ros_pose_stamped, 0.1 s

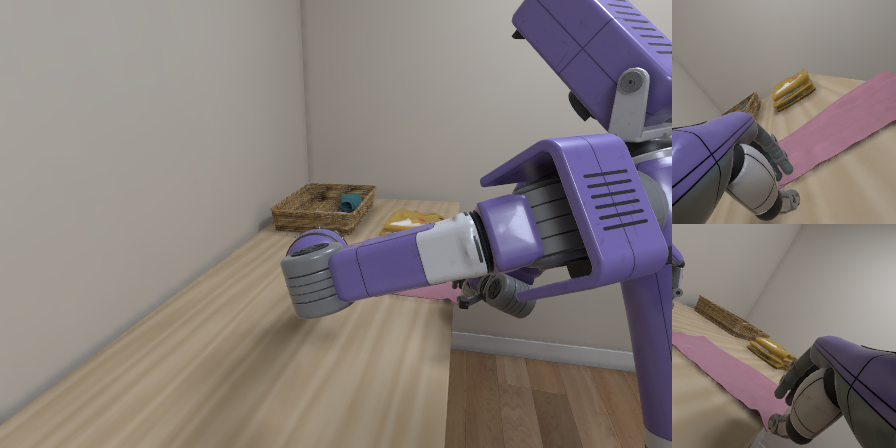R 465 15 849, 61 -12 -78, 74 -27 62, 18, tips 15 30 124, 21 63 126, 4 63 125, -13 64 121. L 612 219 849, 25 -23 -94, -75 57 -34, 19, tips 15 -30 124, 21 -63 125, 4 -64 125, -13 -64 121. Base. Camera -323 634 1333, 89 -35 -30, -37 -93 -3
right_pose: {position: {x: 0.4647, y: 0.0152, z: 0.8494}, orientation: {x: 0.765, y: 0.555, z: 0.222, w: 0.241}}
right_gripper: {position: 0.0180}
right_thumb: {thumb_x: 0.0153, thumb_y: 0.0300, thumb_z: 0.1239}
right_index: {index_x: 0.0210, index_y: 0.0631, index_z: 0.1256}
right_middle: {middle_x: 0.0044, middle_y: 0.0629, middle_z: 0.1249}
right_ring: {ring_x: -0.0126, ring_y: 0.0639, ring_z: 0.1215}
left_pose: {position: {x: 0.6122, y: 0.2188, z: 0.8494}, orientation: {x: -0.437, y: 0.883, z: -0.160, w: 0.061}}
left_gripper: {position: 0.0186}
left_thumb: {thumb_x: 0.0155, thumb_y: -0.0300, thumb_z: 0.1238}
left_index: {index_x: 0.0210, index_y: -0.0633, index_z: 0.1251}
left_middle: {middle_x: 0.0040, middle_y: -0.0640, middle_z: 0.1251}
left_ring: {ring_x: -0.0130, ring_y: -0.0635, ring_z: 0.1215}
base: {forward: 0.0000, left: 0.0000, turn_left: 0.000}

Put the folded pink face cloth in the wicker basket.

right_pose: {position: {x: 0.4628, y: 0.0146, z: 0.8522}, orientation: {x: 0.761, y: 0.558, z: 0.225, w: 0.241}}
right_gripper: {position: 0.0179}
right_thumb: {thumb_x: 0.0150, thumb_y: 0.0296, thumb_z: 0.1237}
right_index: {index_x: 0.0210, index_y: 0.0635, index_z: 0.1251}
right_middle: {middle_x: 0.0043, middle_y: 0.0633, middle_z: 0.1252}
right_ring: {ring_x: -0.0126, ring_y: 0.0636, ring_z: 0.1214}
left_pose: {position: {x: 0.6099, y: 0.2206, z: 0.8522}, orientation: {x: -0.437, y: 0.888, z: -0.135, w: 0.045}}
left_thumb: {thumb_x: 0.0151, thumb_y: -0.0295, thumb_z: 0.1239}
left_middle: {middle_x: 0.0040, middle_y: -0.0638, middle_z: 0.1251}
left_ring: {ring_x: -0.0128, ring_y: -0.0633, ring_z: 0.1216}
base: {forward: 0.0000, left: 0.0001, turn_left: 0.000}
